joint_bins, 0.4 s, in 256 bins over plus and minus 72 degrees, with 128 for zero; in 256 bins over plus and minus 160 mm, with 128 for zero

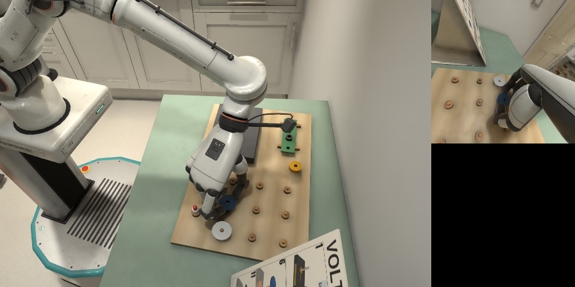R joints -3 42 78 -65 89 109, 709 -117 23, 15 -7 -99, -39 -92 0, 17, tips 24 39 154, 24 92 157, 9 63 96, -14 59 85, -31 58 77. Torso joints 501. Camera 829 -446 670, -25 59 -77, 94 33 -5

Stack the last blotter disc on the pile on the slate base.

125 122 126 126 138 121 25 128 128 129 128 129 129 128 128 128 128 128 129 128 128 128 128
